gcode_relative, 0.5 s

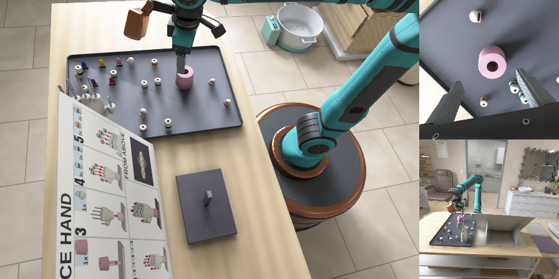R 572 -168 101, 0 -1 -100, 41 91 -1, 79. Camera 723 382 692, -23 -42 -88, -96 26 12

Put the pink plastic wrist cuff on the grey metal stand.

G91 G1 X-2.4 Y11.1 Z-14.5 A0.3 B-0.2 C2.4 S79.0
